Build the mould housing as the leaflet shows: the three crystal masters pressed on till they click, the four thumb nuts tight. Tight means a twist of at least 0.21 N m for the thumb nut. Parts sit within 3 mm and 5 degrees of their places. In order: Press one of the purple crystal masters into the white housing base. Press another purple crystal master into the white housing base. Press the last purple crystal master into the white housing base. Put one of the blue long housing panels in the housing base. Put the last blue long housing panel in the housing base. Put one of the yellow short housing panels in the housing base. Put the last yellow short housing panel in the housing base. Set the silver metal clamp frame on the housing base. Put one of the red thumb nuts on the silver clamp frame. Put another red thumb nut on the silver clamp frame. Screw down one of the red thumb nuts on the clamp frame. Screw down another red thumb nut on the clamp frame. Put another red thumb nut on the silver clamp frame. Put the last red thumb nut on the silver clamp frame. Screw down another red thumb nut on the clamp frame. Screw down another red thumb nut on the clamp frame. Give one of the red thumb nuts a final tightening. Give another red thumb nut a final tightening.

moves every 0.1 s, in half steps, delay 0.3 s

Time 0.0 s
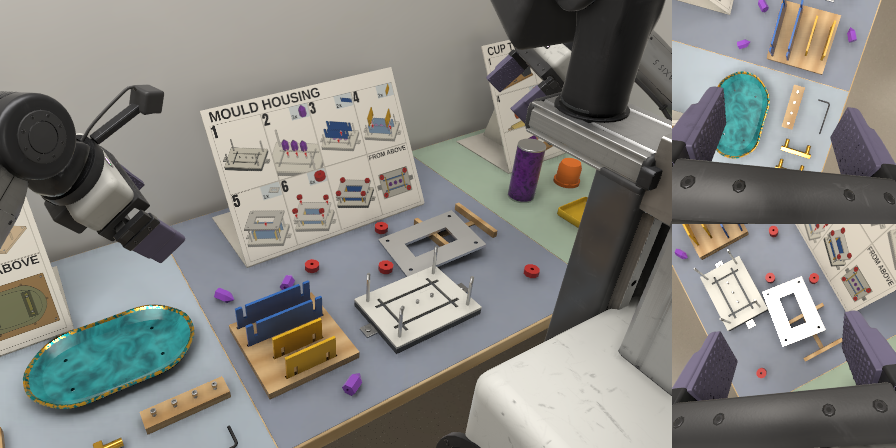C536 R568590462431572496484491598094e655605426 L447588378535582546560518422094e414596291

hold
B500495501
B500482502
B501466504
B501454505
B501449506
B501453506
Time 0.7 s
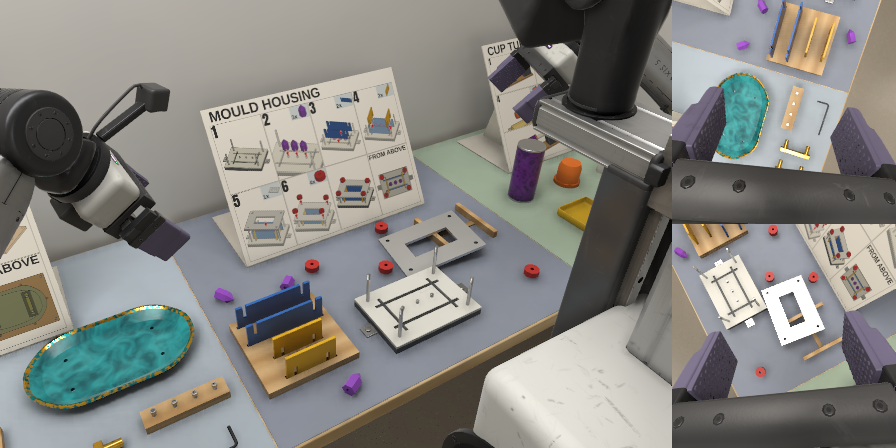C536 R572591465430572495484491598094e660605431 L451588380534582546560518422094e420596293

B500464505
B500481502
hold
hold
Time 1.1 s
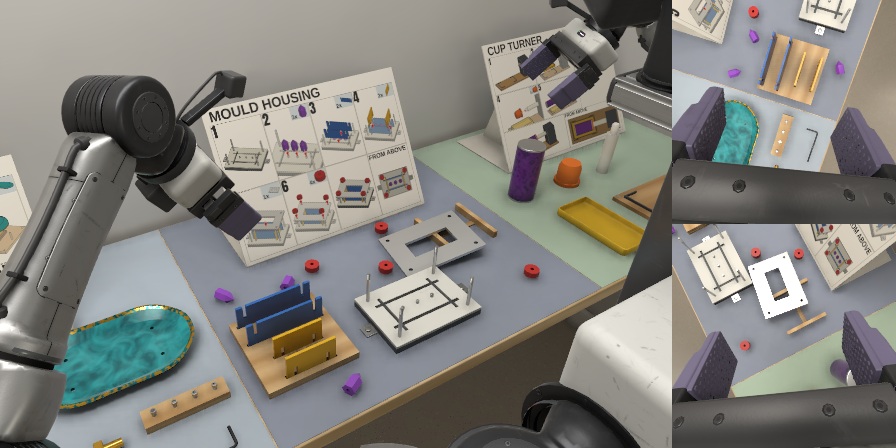C536 R589590477431572494482491598094e675605442 L470588389534582547562518423094e438596301

hold
hold
hold
hold
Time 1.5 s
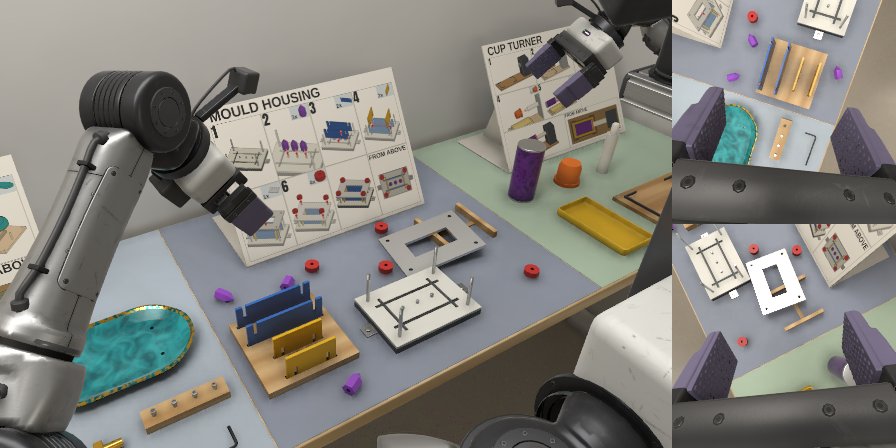C536 R588591476431572494482491598094e676605442 L469588389533582547562518423094e439596301

hold
R497504497500500500493
R492516486499504502500
R485534473497510505460
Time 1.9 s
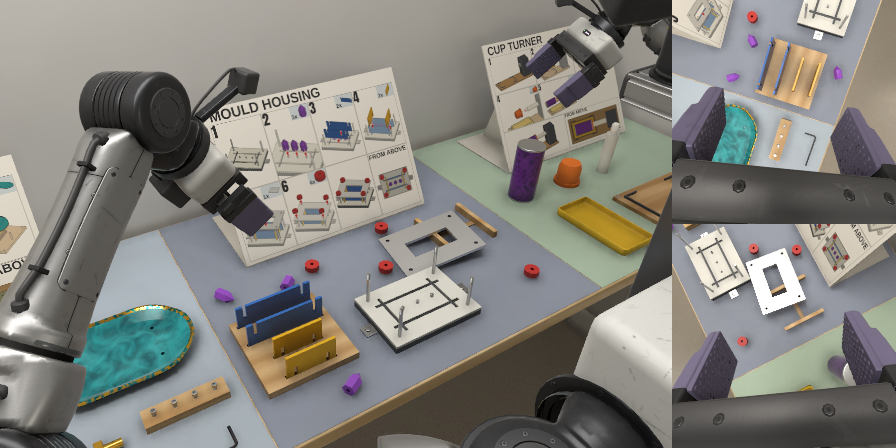C536 R589590476431572494482491598094e676605442 L469588389534582547562518423094e439596301

R474556455496516509460
R464570441495520512460
R463578435493522514462
R463580435493522514500
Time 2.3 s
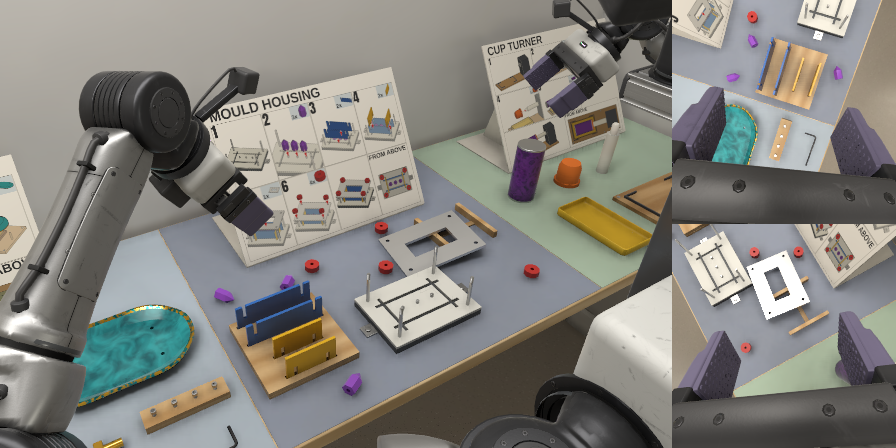C536 R584599469427568499491492599074e680608440 L469588389534582547562518423094e439596301

R463576435493520514500
R464572439493520514500
R471558452495516512500
R481538468496510507500
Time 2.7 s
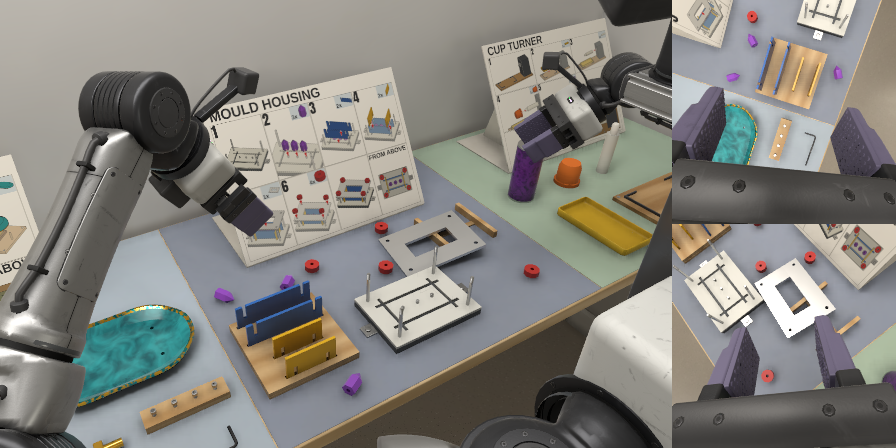C536 R576616455421561508508497600040e687614435 L469588389534582547562518423094e439596301

R492518484
hold
hold
hold
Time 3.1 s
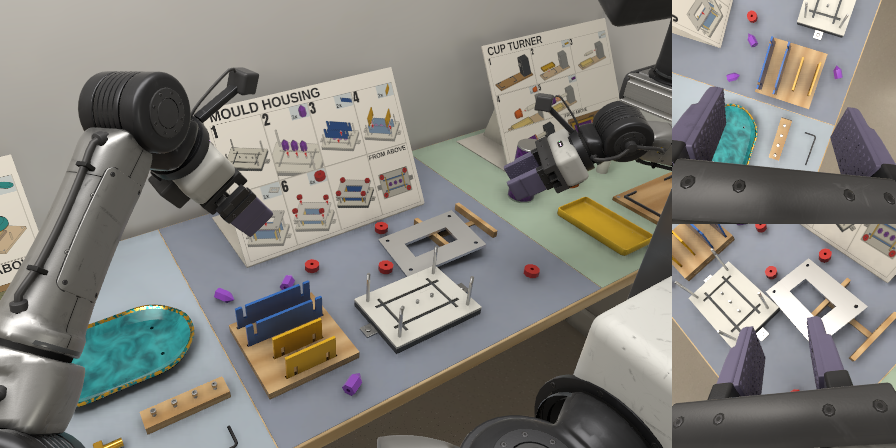C536 R572623449419557512515500599040e688618433 L469588389534582547562518423094e439596301

hold
L498500501
L497500505503500503500
L494502510508500506500
L491502515511500510500
L487502520514500513500
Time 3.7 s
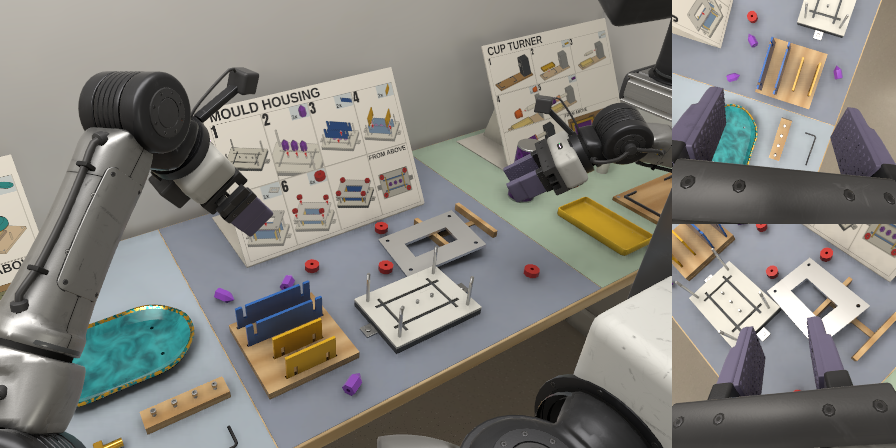C536 R572623449419557512514500599040e688618433 L469588389533582547562519423094e439596301

L484502525517502516500
L480502528520502520500
L477500531521502526500
L474498534524504529500
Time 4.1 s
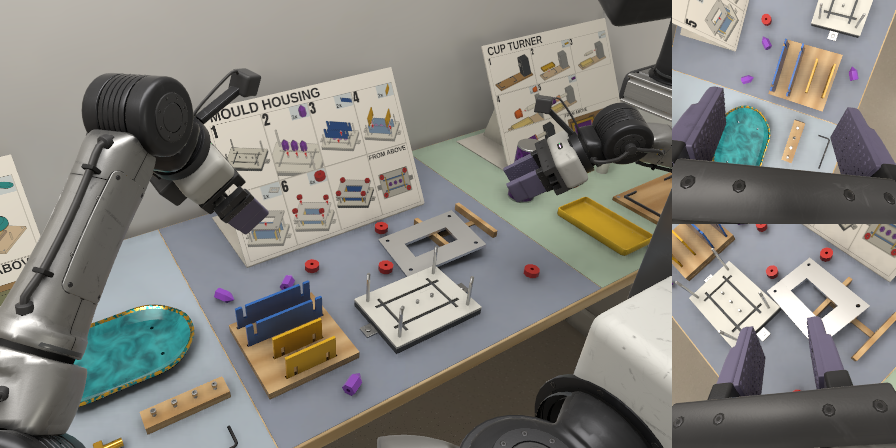C536 R572623449419557512514500599040e688618433 L467589393527580554559530425094e439597301

L472494536527506534500
L470490537531506540500e500500494
L468486537532506543500
L466482538533508549500
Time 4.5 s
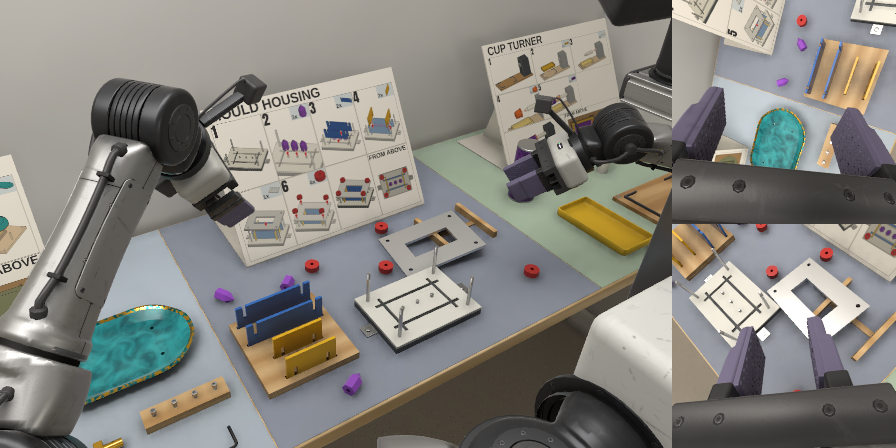C536 R572623449419557512514500599040e688618433 L461589400514574566549553431094e439598302

L470478537533510556500
L474470534532510560500
L477464533534510566500
L485460529533512572500
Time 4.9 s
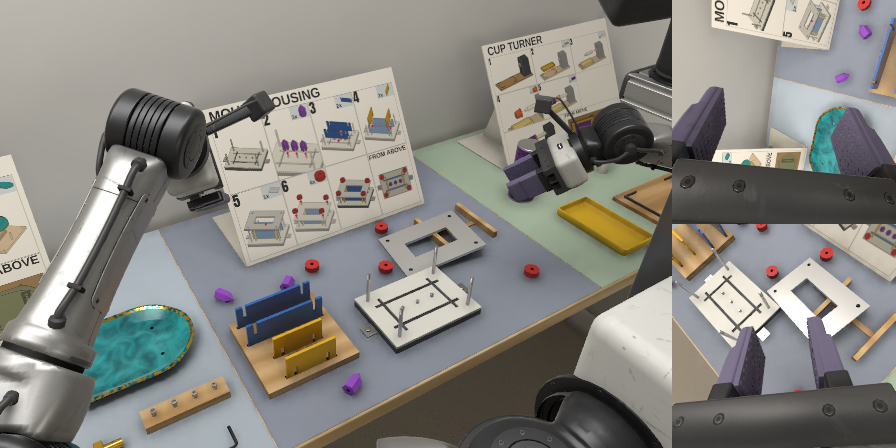C536 R572623449419557512514500599040e688618433 L455585408495557582522581445094e439600301

L494458524532514576500
L503454520531514581500
L514454515530512585500e500502494
L525454510529512589500e499504496
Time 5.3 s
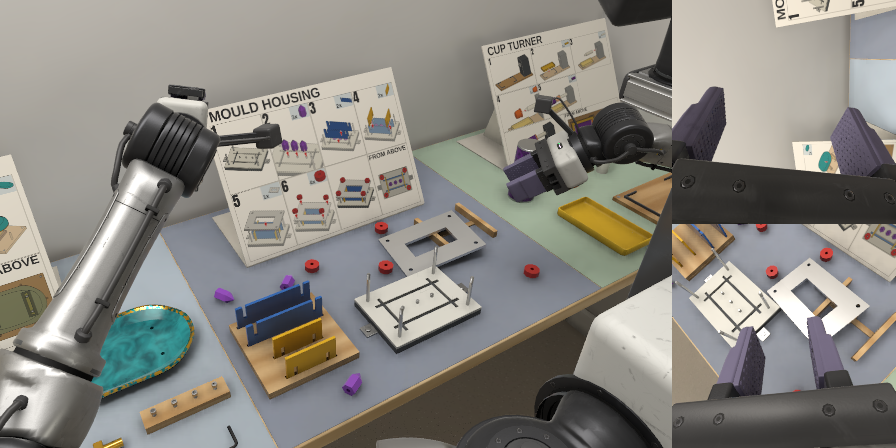C536 R572623449419557512514500599040e688618433 L451577415481529594473590467094e439602301

Re502498501 L536458505528512594500
L549466500528512598500
L563468494528512600500
L568484493528510600500
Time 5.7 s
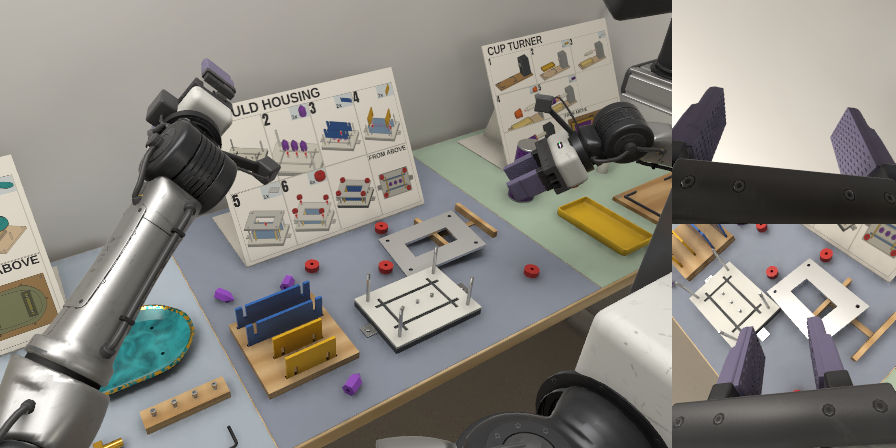C536 R572624449419558512514500599040e688619433 L454568418483494598420559490094e439603301

L575494487528510600500
L580504483526510599500
L582516481525510597500
L582530481527510596500
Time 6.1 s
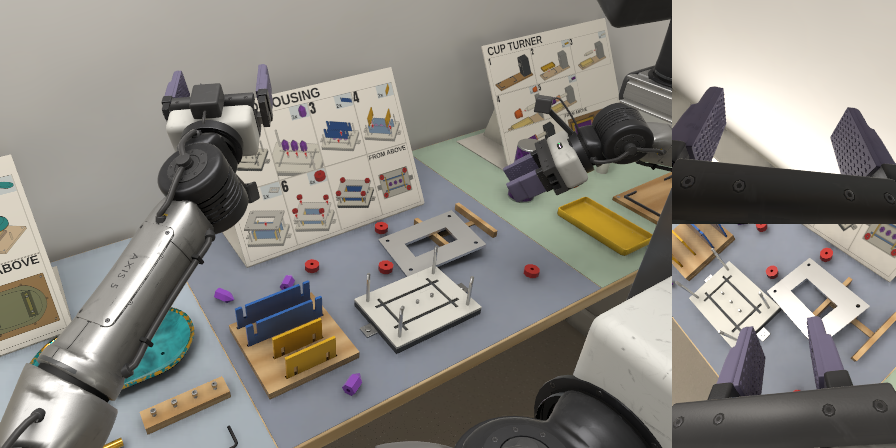C536 R572623449419557512514500599040e688618433 L468562416506469595401488502094e439606301

L576542480527510594500
L571552480524510593500
L563562480521510590500e501504496
L555568482521510588500e502508499
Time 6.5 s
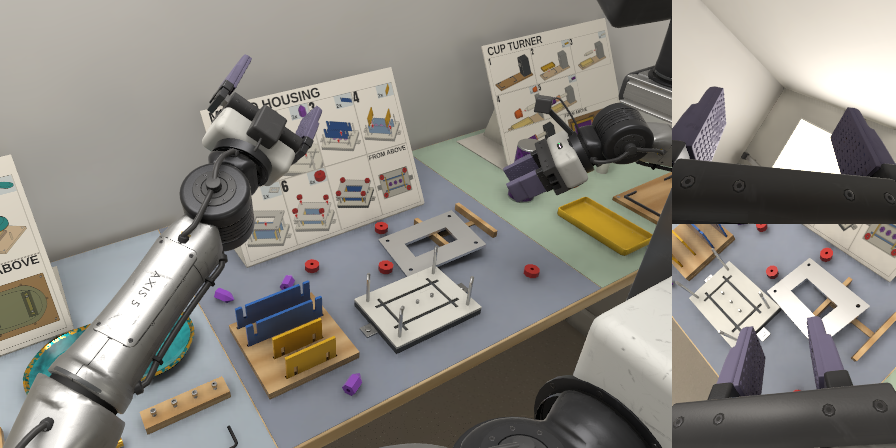C536 R572623449419557512514500599040e688618433 L486567412537467587435424499094e439608300

L545574484520508584500e502510501
L536576487519508582500e499508496
L524578488516508578500e499508496
L513576488514508577500e502506499
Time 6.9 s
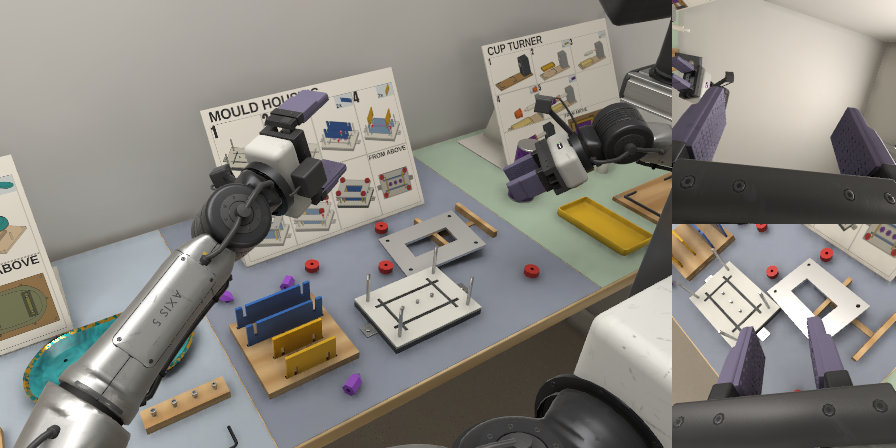C536 R572623449419557512514500599040e688617433 L499580408560486579495401487094e439609299

L504574491511508574500e502508499
L497570495510508570500e499504498
R500502500 L491566496510506563500e499502498
L486558495509504560500e502506499
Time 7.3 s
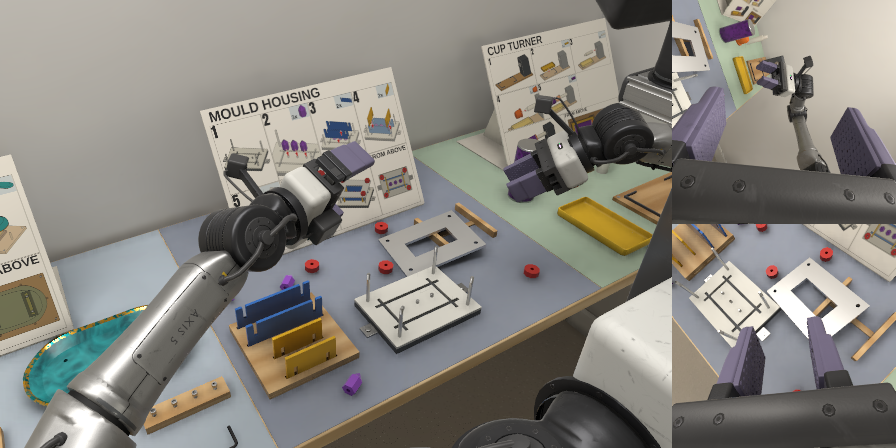C536 R572623449419557512514500599040e688617433 L503597405564514575549417474094e440611299

L482552494506504556500e502508499
L479548497505504550500
L477542500503502545500
L477534500504502540500
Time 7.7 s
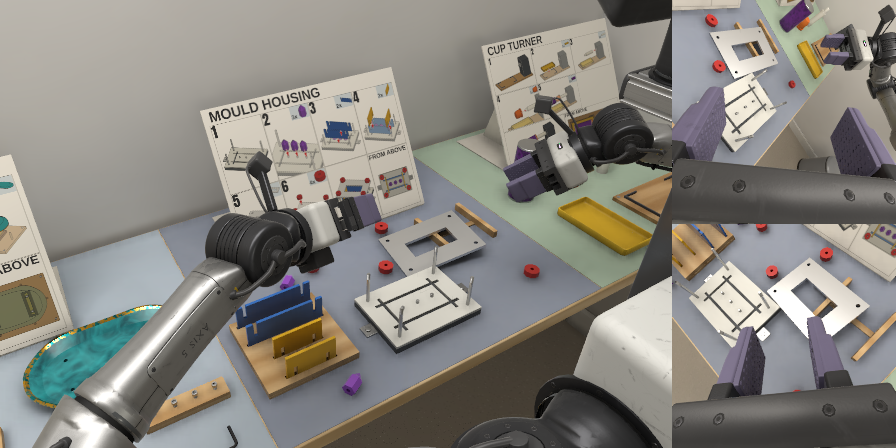C536 R572623449419557512514500599040e688617433 L501611404555537575580450466094e440612298

R500500500 L479528497503502536500e502506501
L481522497502502531500
L484518500501500527500
L485514500501500520500
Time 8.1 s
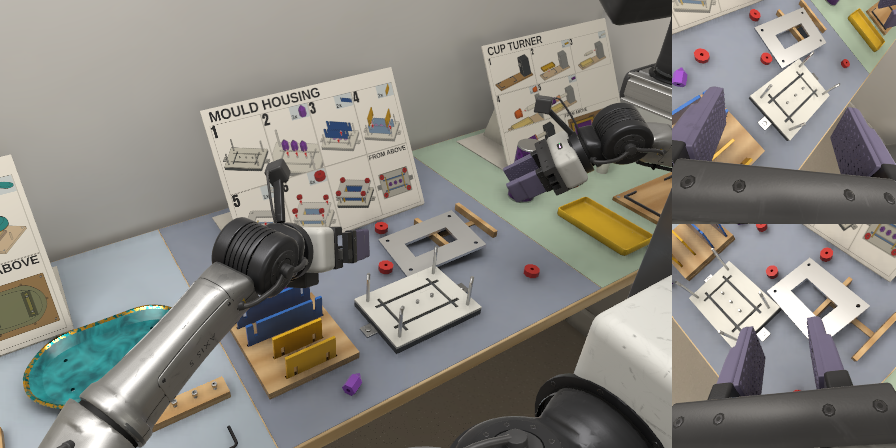C536 R572623449419557512514500599040e688617433 L496619404542551575591480463094e440612298

L490508501502500514500
L494506500501500510500
hold
hold
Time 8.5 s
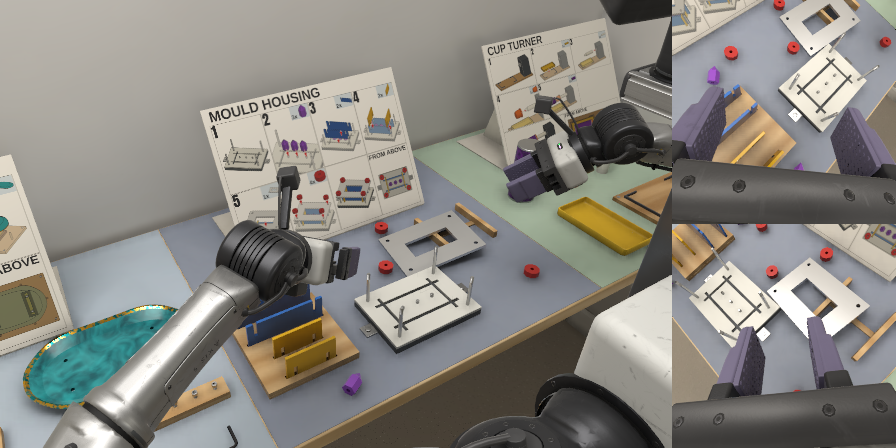C536 R572623449419557512514500599040e688617433 L493623404533556576592497462094e440613298

hold
R480494487488506501489 L489514515486498504492
R456488472472514503500 L480528534473498507476
R429478458458520507500 L470540553458496513500
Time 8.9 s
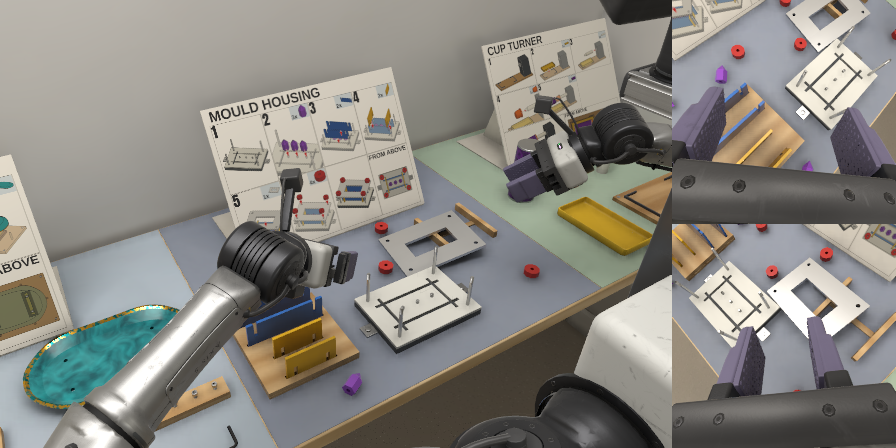C536 R572623449419558512515501599040e688617433 L492624404531558575593500462094e440613298

R414472448450526507500 L463550563446494516460
R410470441445528504500 L460556568439492520460
R415474443445526502500 L458556569439492520460
R432480454455520501500 L458558569440492522460
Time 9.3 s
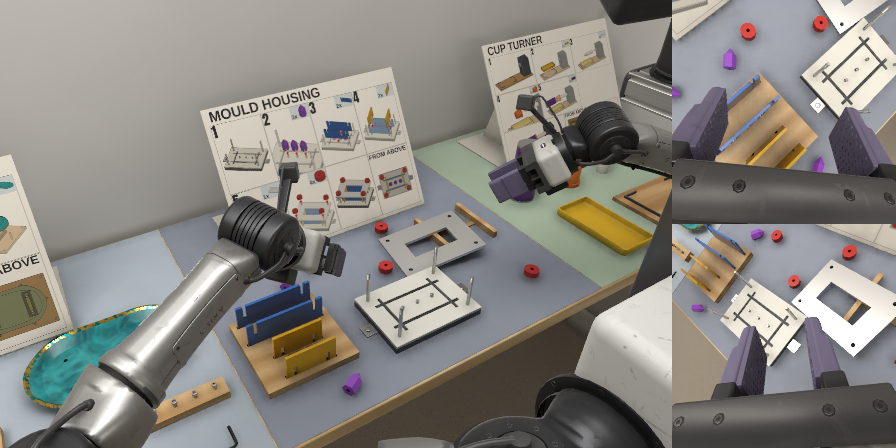C536 R559619441418557507527528592029e673622441 L486632414523579556594497465081e441612316

R453486469469514502500 L461560566442492523465
R477492483484508502500 L470570553451492519500
L477578539465494515500
R501500498500500500500 L487574520480496509500
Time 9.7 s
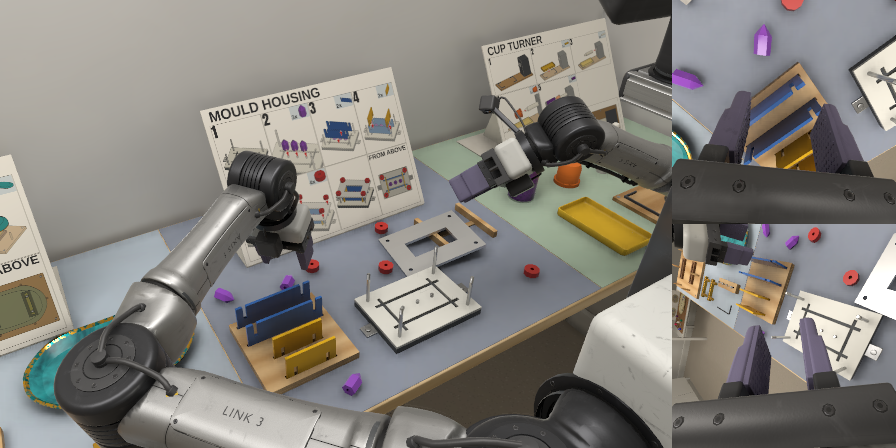C536 R544615431418557501540556573029e653626447 L477644428507598517596498472045e450609343

L495558505
L498532499
hold
hold
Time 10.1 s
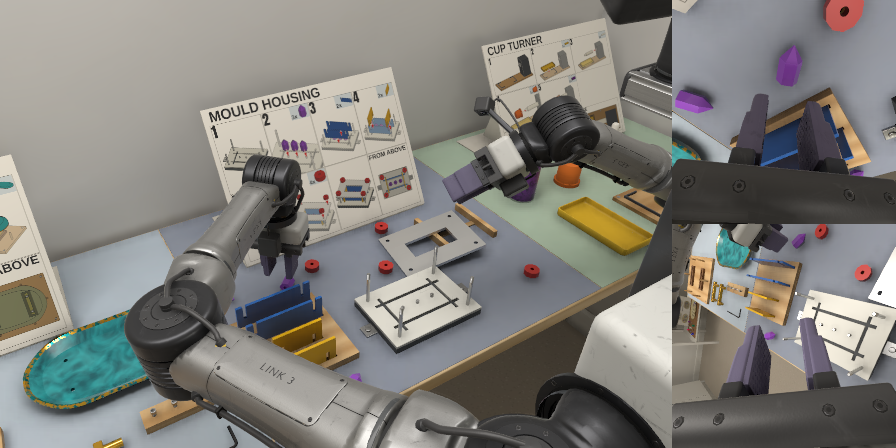C536 R543614430418557501540557571029e651626447 L474660434500600499597499475028e457613354

hold
L500520500
L500540500
L502546499
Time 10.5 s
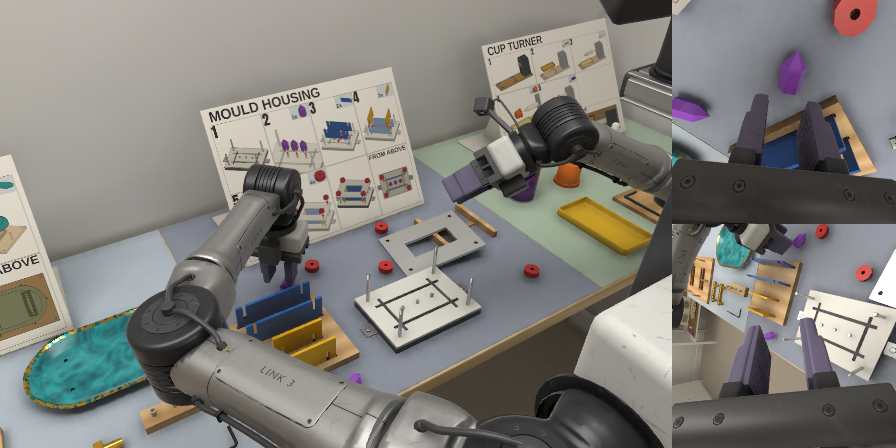C536 R543614430418557500540557571029e651626447 L474660434500600500597500475028e457613354

L502540499
L500524500
hold
L500500500
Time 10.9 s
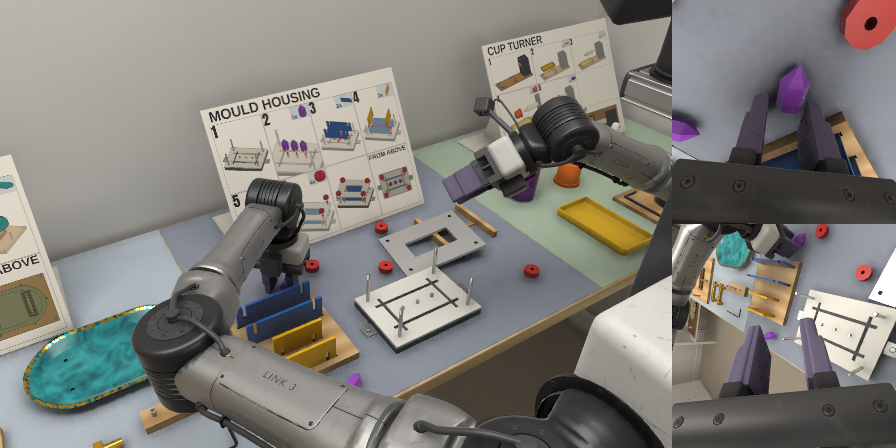C536 R543614430418557500540557571029e651626447 L475669434500600500597500475028e458618354

L500500500501500502471
hold
hold
hold
hold
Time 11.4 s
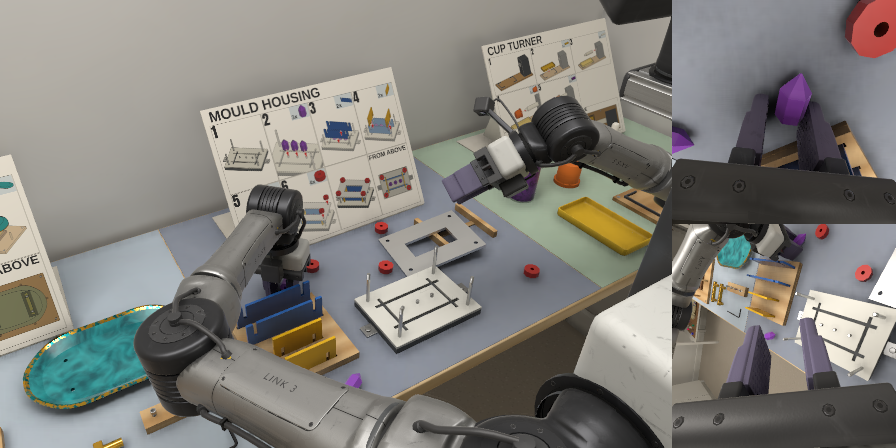C536 R543614430418557500540557571029e651626447 L475670434499600500597501475028e458618354

hold
hold
hold
R477516500 L500474500
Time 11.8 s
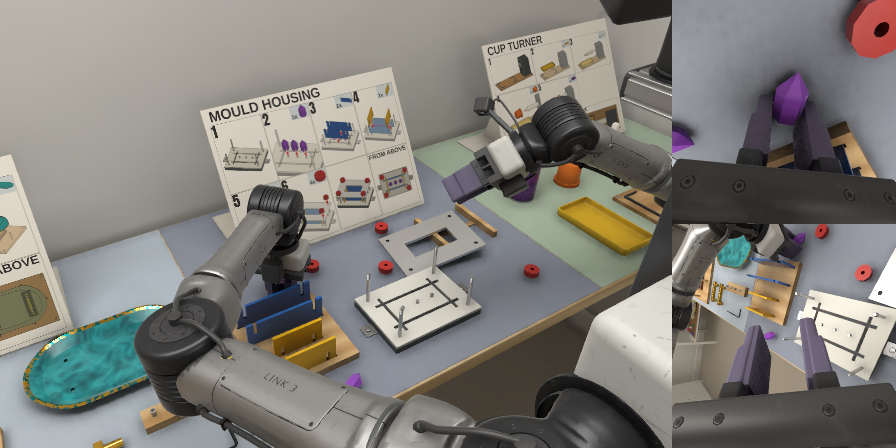C536 R543614430418557500540557571029e651626447 L475670434499600500597501475021e458618354

R457530501 L502444499502502499500
R448534499 L513416501509510496500
R454530499 L533406500518522491500
R475520498 L562418499532538488500
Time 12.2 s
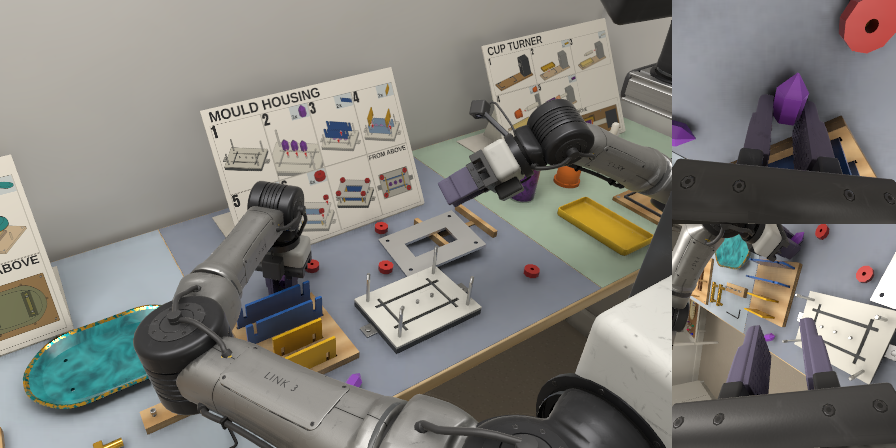C536 R539618430418557500540557571029e647628447 L475664434500600501597501474021e457615354

L584442497544552485500
L592456497552556486500
L594460496555556490500
L592460497559554495500
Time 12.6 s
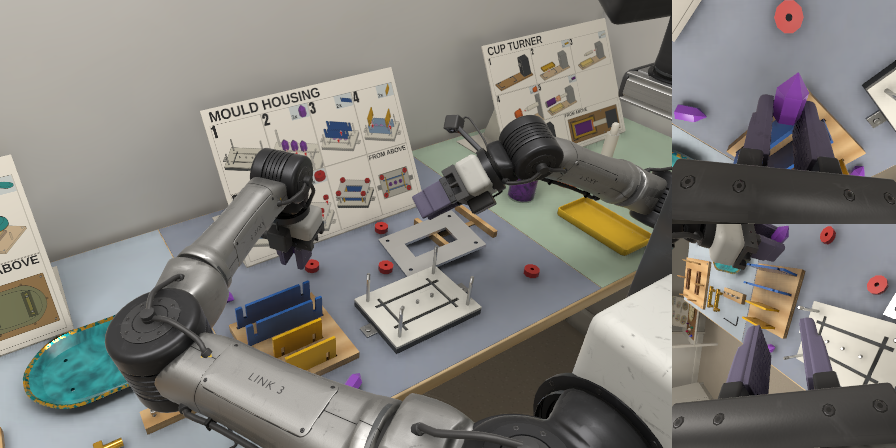C536 R532622430418557500540558571029e642631446 L487647433510597522587502450021e453612348

L592460497562550499500
L590460495563546502500
L586462496560542507500
L567468497550532508500
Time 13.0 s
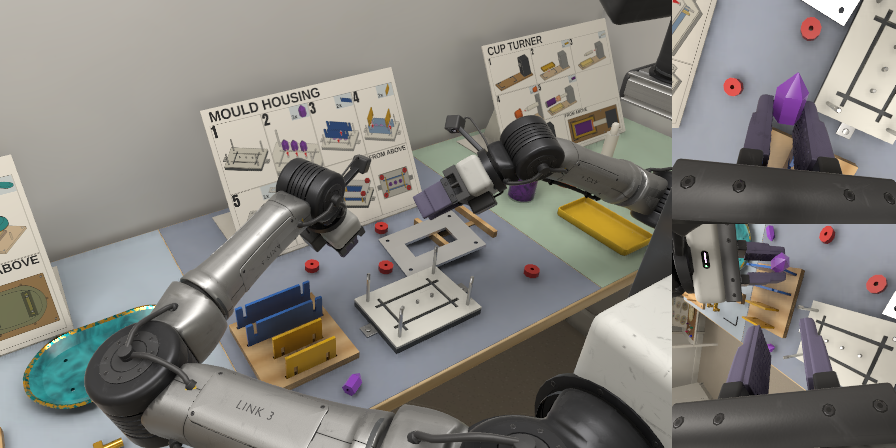C536 R533622430418557500540557571029e642631446 L509637432531577556559531425021e450617341

L547478498536520505500e501512498
L524490498519510503500
L508496498
hold
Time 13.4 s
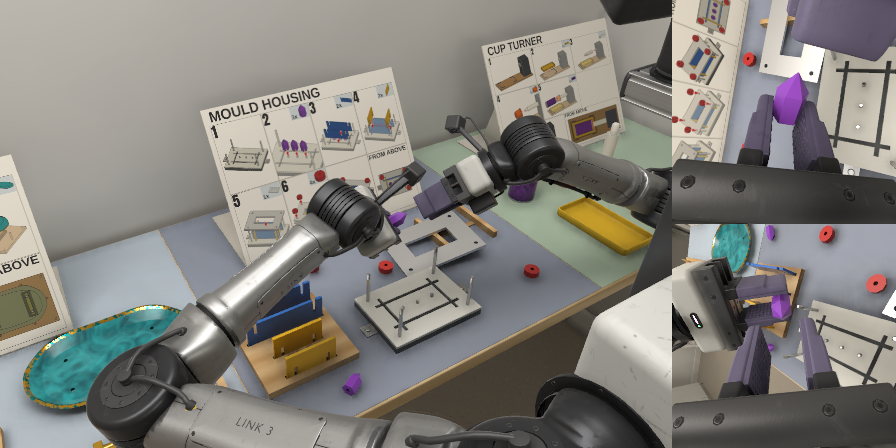C536 R533622430418557500540557571029e642631446 L521631432540559570542556429021e450621339

hold
hold
hold
R484510500
R469518500498502499500e475504500
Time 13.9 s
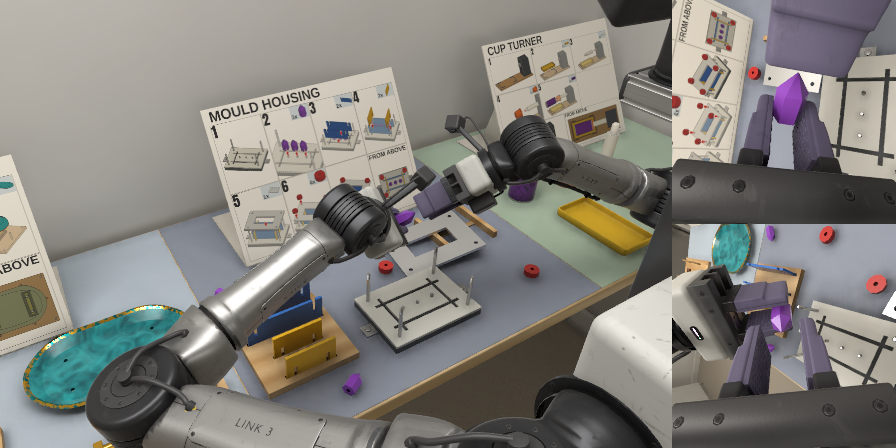C536 R533622430418557500540557571029e642631446 L522631432540558571541558430021e450621339

R465522499
R471518499
R485514498
R496504499
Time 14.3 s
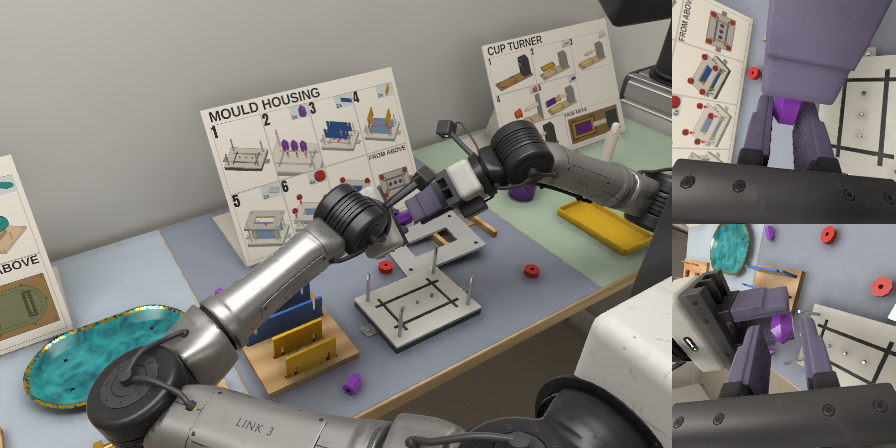C536 R528625430418558501541558570029e638632446 L522630432540558571541558430021e450621339

hold
R501498502500500500471
hold
R500500500
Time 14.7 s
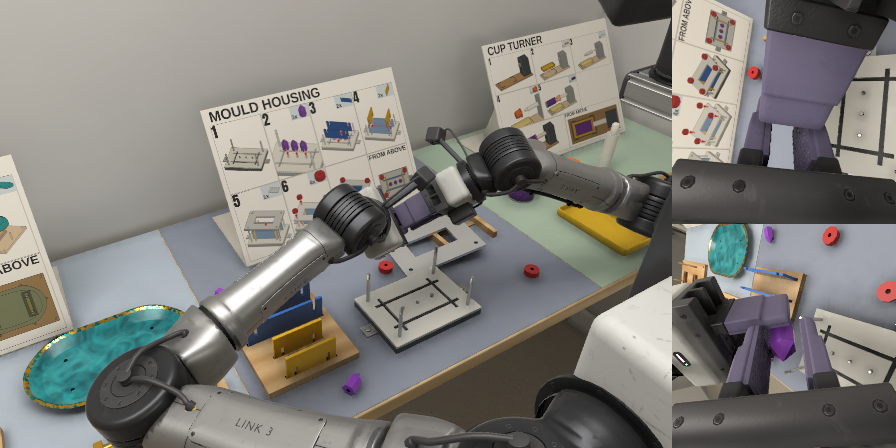C536 R526626430418558501541558570029e636633446 L522631432540558571541558430021e450621339

hold
hold
hold
hold
hold
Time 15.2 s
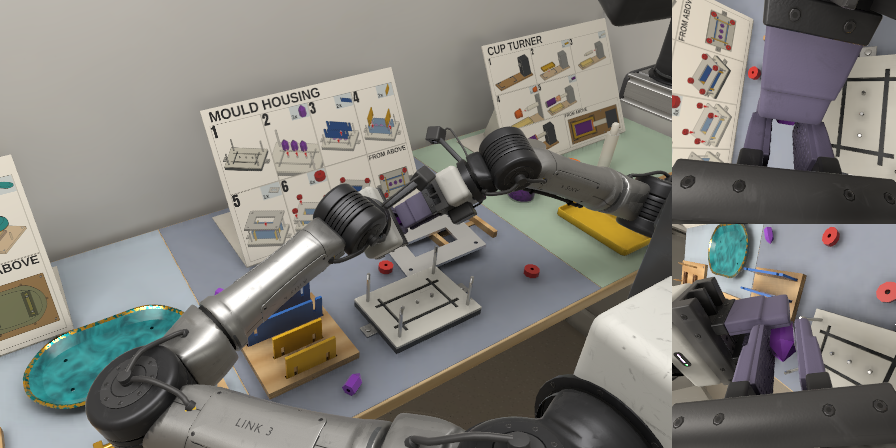C536 R526626430418558500541558570019e636633446 L522631432540558571541558430021e450621339

hold
hold
L500500500500500500512
hold
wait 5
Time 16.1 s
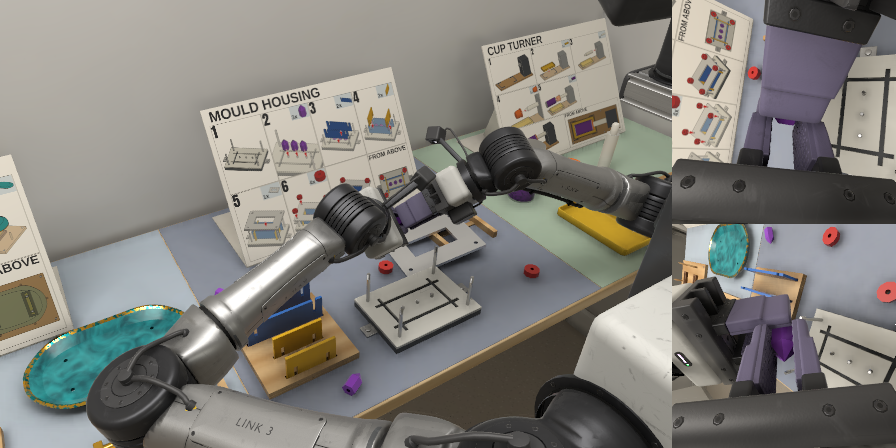C536 R526626430418558500541558570018e636633446 L522631432540558571541558430028e450621339

hold
R506500498503498497500 L494492491
R517500495508494490500 L483480473499500498500
R518514489516486475500 L461482471487488491500
R506538482524476457500 L436504484465470476500
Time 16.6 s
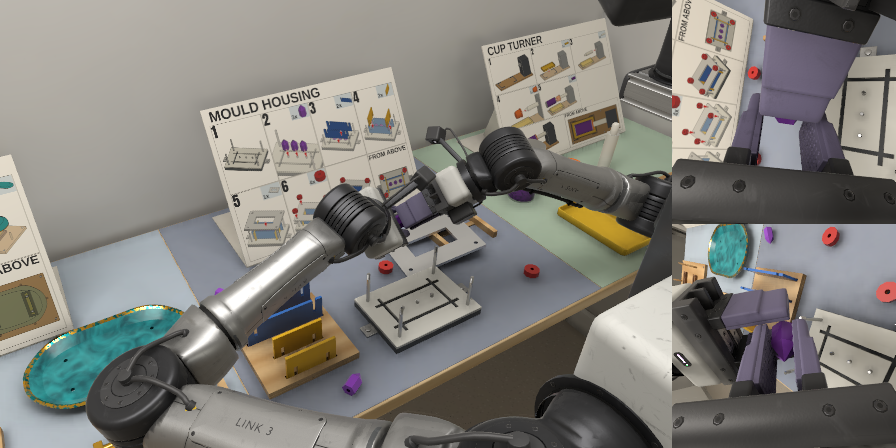C536 R527626430419559501542556572018e636633446 L521629430540558571541558430033e450621339

R494556479529468445500 L417520499450456467500
R490560478528462441500 L411530507443448465500
R494560477524458442500 L413532508444442467500
R498560476520456441500 L415534508447438470500
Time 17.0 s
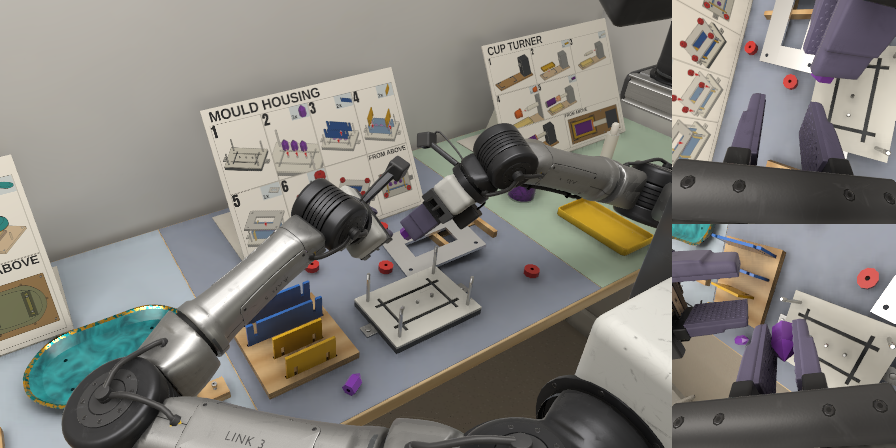C536 R528635426442582500540528587018e630625449 L507631427536569563566530431033e447618332

R498560478516454442500 L415532508450436474500
R494562479510454444500 L414532510451434478500
R495560483505464455500 L412532510452430481500
R499556490502480475500 L413532508455428485500e506482521
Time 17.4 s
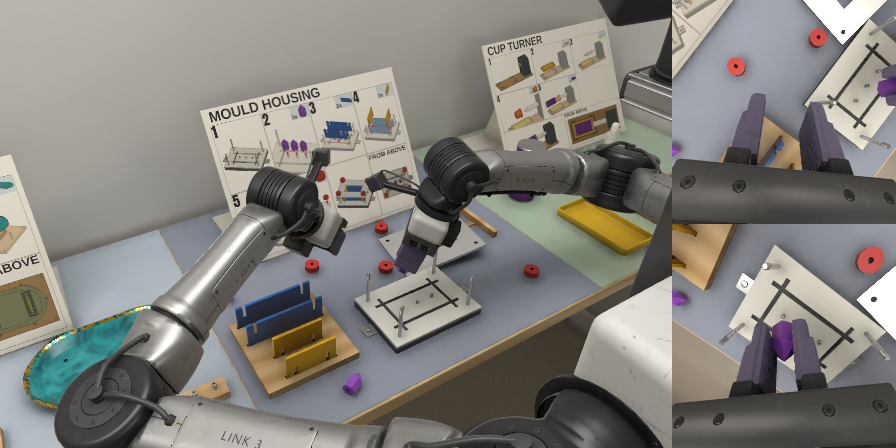C536 R527647422477597500518505598018e613618448 L491637429528582549591493459033e446617333

R503544495501492489500 L415532508458426490500e507478525
L417532507459426494500e510482532
L413530508462424497500
L412528510465422501500
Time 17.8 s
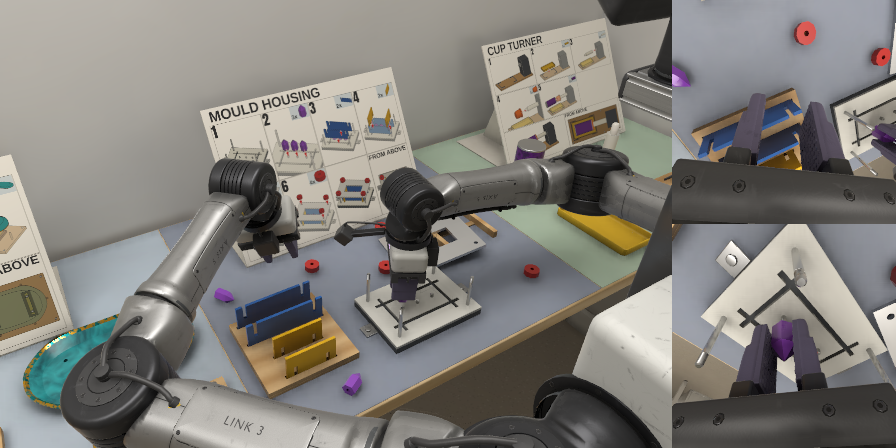C536 R526658419500600500501500600018e604619445 L472644431518594531596477516033e448613338

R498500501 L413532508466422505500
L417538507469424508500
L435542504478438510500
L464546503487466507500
